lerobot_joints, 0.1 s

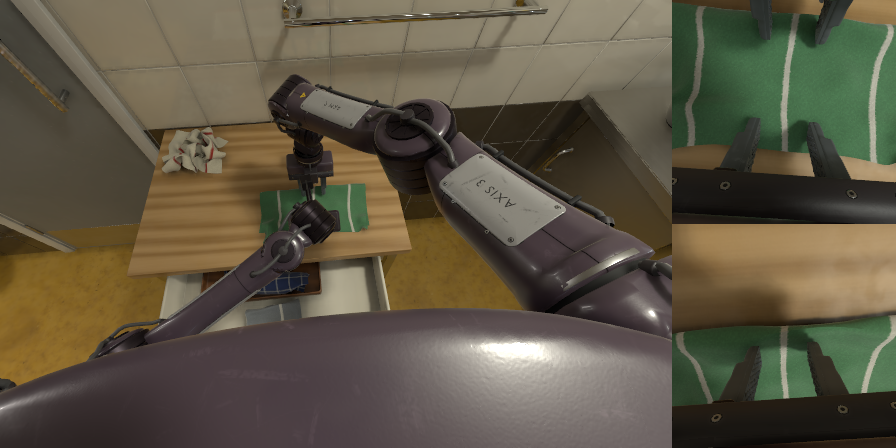R joints 78 -14 -116 25 -72 18 134, 570 7 153, -7 0 -100, 1 -100 0, 44. L joints 15 18 -56 103 8 -81 50, 465 9 152, 47 0 -88, 0 -100 0, 44. Torso joints 768. Base. Camera 121 -6 785, 47 -5 -88, -11 -99 0
{"right_j1.pos": 78.5, "right_j2.pos": -14.3, "right_j3.pos": -115.7, "right_j4.pos": 25.5, "right_j5.pos": -72.5, "right_j6.pos": 17.8, "right_j7.pos": 133.8, "right_grip.pos": 40, "left_j1.pos": 15.0, "left_j2.pos": 17.8, "left_j3.pos": -56.0, "left_j4.pos": 102.7, "left_j5.pos": 7.9, "left_j6.pos": -80.9, "left_j7.pos": 50.1, "left_grip.pos": 40, "t1.pos": 767.6, "forward.pos": 0.0, "left.pos": 0.0, "turn_left.pos": 0.0}

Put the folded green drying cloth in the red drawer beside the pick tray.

{"right_j1.pos": 77.8, "right_j2.pos": -15.1, "right_j3.pos": -118.7, "right_j4.pos": 24.7, "right_j5.pos": -70.2, "right_j6.pos": 20.1, "right_j7.pos": 135.4, "right_grip.pos": 40, "left_j1.pos": 14.8, "left_j2.pos": 17.9, "left_j3.pos": -56.1, "left_j4.pos": 101.7, "left_j5.pos": 8.0, "left_j6.pos": -79.7, "left_j7.pos": 50.1, "left_grip.pos": 40, "t1.pos": 767.4, "forward.pos": 0.0, "left.pos": -0.1, "turn_left.pos": 0.0}
